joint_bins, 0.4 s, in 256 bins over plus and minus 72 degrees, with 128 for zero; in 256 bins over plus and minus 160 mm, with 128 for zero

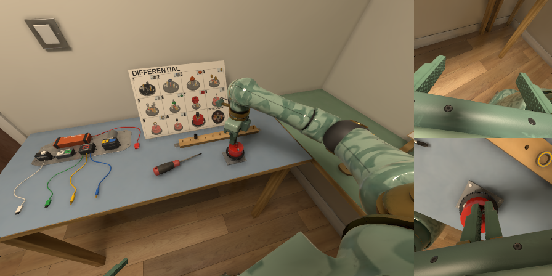R joints 59 52 -48 100 112 -125 -131, 498 -322 880, 1 1 -100, 53 -85 0, 8. L joints -16 44 -31 113 81 -19 127, 290 134 698, 45 -73 -52, -82 -57 9, 110. Torso joints 285. Base. Camera 160 -36 1323, 63 -32 -71, -45 -89 0

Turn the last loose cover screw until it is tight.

136 132 116 128 128 138 209 11 128 128 128 128 128 128 128 255 128 128 128 128
